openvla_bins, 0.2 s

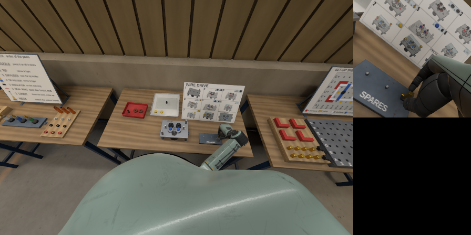R 333 140 906, 0 56 83, 7 -83 56, 8, tips 19 37 149, 21 75 150, 8 53 90, -13 48 80. Base. Head -26 56. Camera 888, 0 -56 -83

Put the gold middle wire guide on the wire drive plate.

128 128 128 128 128 128 6 128 131 128 128 124 128 128 128 128 128 128 128 128 128 128 128 128
